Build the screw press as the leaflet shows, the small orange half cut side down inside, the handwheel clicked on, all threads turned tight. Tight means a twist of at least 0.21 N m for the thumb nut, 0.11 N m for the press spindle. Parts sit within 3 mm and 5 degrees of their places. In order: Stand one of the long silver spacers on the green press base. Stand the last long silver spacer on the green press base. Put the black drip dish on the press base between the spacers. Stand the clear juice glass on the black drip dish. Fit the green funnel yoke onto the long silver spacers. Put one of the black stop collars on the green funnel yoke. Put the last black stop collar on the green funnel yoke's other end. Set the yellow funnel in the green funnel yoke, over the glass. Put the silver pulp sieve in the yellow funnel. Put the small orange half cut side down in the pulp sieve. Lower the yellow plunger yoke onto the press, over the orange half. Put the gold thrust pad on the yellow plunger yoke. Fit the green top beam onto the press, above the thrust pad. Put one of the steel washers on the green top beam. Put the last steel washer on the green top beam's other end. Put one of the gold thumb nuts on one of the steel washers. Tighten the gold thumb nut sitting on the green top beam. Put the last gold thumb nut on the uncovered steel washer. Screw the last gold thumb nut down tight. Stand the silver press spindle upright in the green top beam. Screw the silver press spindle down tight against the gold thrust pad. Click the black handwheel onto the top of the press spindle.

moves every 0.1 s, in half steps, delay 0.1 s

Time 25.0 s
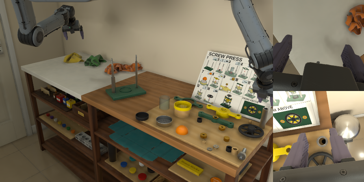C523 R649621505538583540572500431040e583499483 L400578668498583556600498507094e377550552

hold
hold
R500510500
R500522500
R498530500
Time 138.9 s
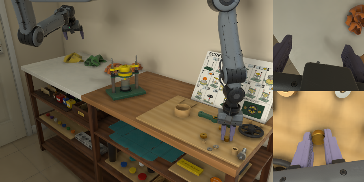C523 R598651479500600500403500525023e579508487 L400578668498583556600497507094e377550552

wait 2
R500488500
R498476502
R491470514
R474470531
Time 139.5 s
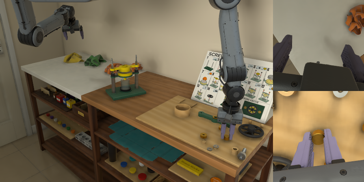C523 R597648480500600500403500525023e581503486 L400578668498583556600497507094e377550552

R455468554
R442466569
R438466577
R436468576
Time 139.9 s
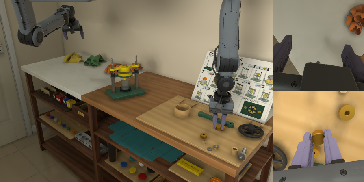C523 R587641492500600500403500525023e584495486 L400578668498583556600497507094e377550552

R434468576e507480516
R434468576
R435468578
R436468576500500500500
